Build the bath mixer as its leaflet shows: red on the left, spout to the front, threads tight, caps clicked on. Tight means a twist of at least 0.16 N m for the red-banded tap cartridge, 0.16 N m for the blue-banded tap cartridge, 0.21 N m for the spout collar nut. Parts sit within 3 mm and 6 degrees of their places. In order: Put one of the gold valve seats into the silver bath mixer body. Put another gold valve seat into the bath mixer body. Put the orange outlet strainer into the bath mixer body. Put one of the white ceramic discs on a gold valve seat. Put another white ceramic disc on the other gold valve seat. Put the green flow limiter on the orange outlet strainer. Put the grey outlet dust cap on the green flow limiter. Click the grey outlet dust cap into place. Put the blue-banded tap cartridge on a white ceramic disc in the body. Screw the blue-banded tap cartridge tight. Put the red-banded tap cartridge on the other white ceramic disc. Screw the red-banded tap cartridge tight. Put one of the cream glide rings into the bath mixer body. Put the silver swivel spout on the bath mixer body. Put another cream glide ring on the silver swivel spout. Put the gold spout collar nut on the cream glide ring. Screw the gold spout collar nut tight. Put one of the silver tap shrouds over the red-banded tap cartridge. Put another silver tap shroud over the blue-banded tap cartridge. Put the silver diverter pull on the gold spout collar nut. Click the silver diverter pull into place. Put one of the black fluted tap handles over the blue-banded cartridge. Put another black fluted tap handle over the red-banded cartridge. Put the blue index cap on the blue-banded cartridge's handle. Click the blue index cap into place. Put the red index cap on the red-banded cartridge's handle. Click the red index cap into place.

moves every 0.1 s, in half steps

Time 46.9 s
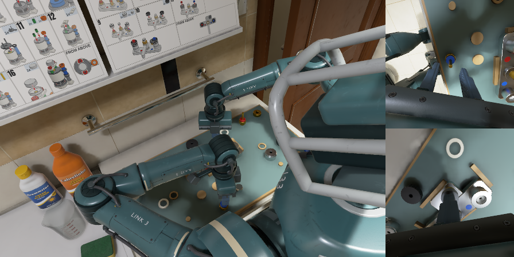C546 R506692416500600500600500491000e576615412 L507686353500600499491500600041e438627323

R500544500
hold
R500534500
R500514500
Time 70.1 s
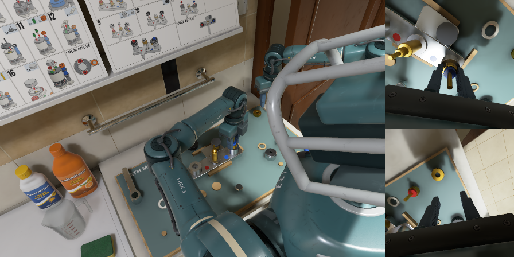C546 R560684451500600499597500525041e622614414 L520693408500600499571501570027e471630352

L500502500500604500500
L500502500500604500500
L500502500500604500500
L500502500500604500500
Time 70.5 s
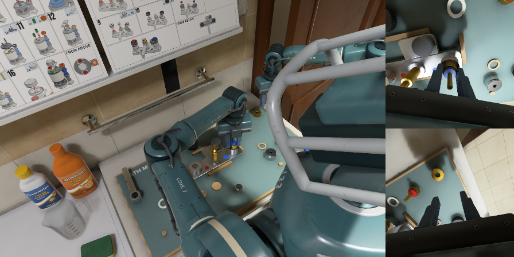C546 R560684451500600499597500525041e622614414 L520693408500600499600500500027e471630352

L500502500500604500500
L500502500500596500500
L500502500500560500500
hold
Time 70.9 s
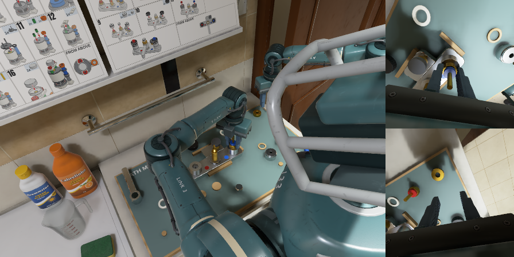C546 R560684451500600499597500525041e622614414 L520693408500600499585500447027e471629352

hold
hold
L500500500500500500510
L500500500500500500509
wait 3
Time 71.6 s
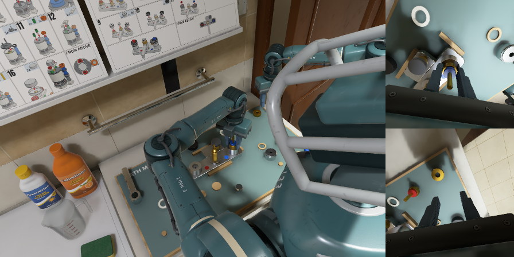C546 R560684451500600499597500525041e622614414 L520693408500600499584500446033e471629352

hold
hold
hold
L500500500500476500500
L500500500500434500500
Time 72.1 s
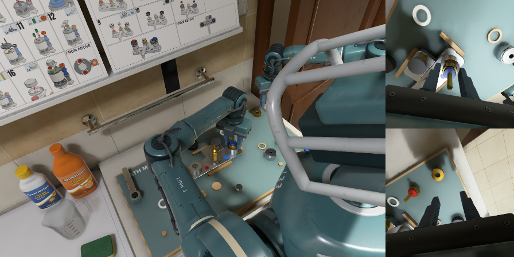C546 R560684451500600499597500525041e622614414 L520693408500600499588500453036e471629352

L500500500500406500500
L500500500500398500500
L500500500500396500500
L500500500500396500500
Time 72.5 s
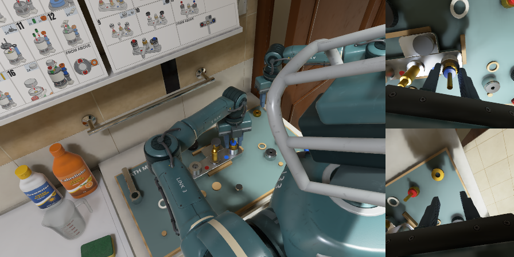C546 R560684451500600499597500525041e622614414 L520693408500600499597500525036e471630352

L500500500500396500500
L500500500500396500500
L500500500500396500500
L500500500500396500500
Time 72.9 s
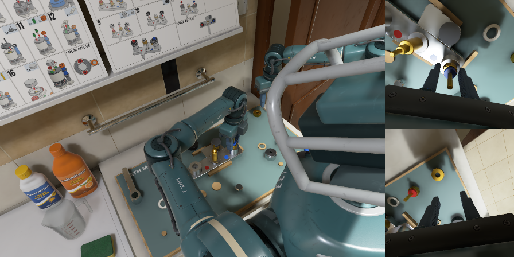C546 R560684451500600499597500525041e622614414 L520693408500600499551501586036e471630352

L500502500500396500500
L500502500500396500500
L500500500500396500500
L500500500500396500500
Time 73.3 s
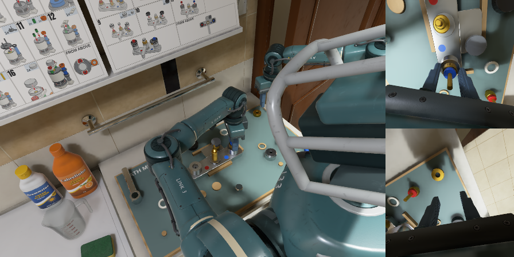C546 R560684451500600499597500525041e622614414 L520693408500600499475501597036e471631352

L500500500500396500500e499508498
L500500500500396500500
L500500500501398502500
L500500500501398502500
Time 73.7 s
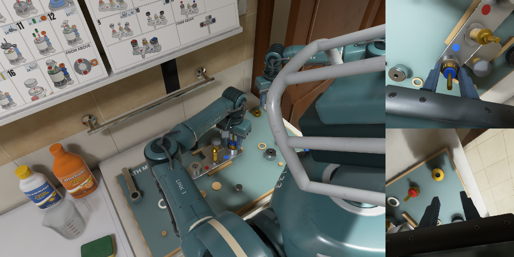C546 R560684451500600499597500525041e622614414 L520693408500600499414500551036e471632352

L502500499500396500500
L500500500500396500500
L498500501500396500500
L500500500500396500500
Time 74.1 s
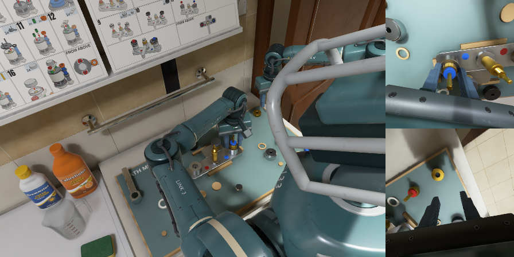C546 R560684451500600499597500525041e622614414 L520693408500600499403500475036e471633352

L500500500500420500500
L500500500500460500500
hold
hold
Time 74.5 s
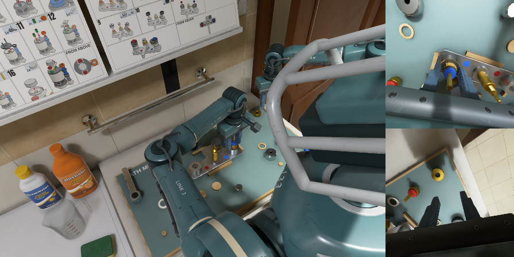C546 R560684451500600499597500525041e622614414 L520693408500600499419499441036e471634351

L500500500500502500464
hold
hold
hold
